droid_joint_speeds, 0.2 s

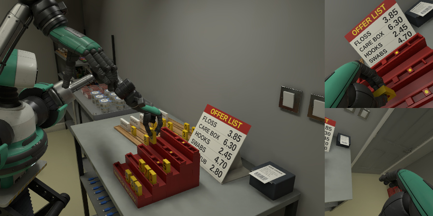R joints 137 45 -66 82 -93 115 -143, 455 -235 499, 0 0 -100, 100 0 0, 96, tips 15 -12 123, 21 106 124, 4 106 125, -13 107 122, -28 104 102. L joints 128 38 -106 105 76 -94 99, 540 153 197, -1 1 -100, -80 -59 0, 9, tips 15 -34 125, 24 -58 126, 7 -58 126, -10 -42 56, -22 -42 51. Torso joints 217. Base. Camera 698 -833 660, -11 93 -34, 99 11 -1

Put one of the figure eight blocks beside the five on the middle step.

[0.00, 0.00, 0.00, 0.00, 0.00, 0.00, 0.00, 0.00, 0.000, 0.000, 0.000, 0.000, 0.000, 0.000, 0.000, 0.000, 0.000, 0.000, 0.000, 0.000, 0.000, 0.000, 0.000, -0.24, -0.70, 0.05, -0.63, -0.01, 0.08, 0.11, 1.00, 0.000, 0.000, 0.000, 0.000, 0.000, 0.000, 0.000, 0.000, 0.000, 0.000, 0.000, 0.000, 0.000, 0.000, 0.000, -0.001, 0.000, 0.000, 0.00]
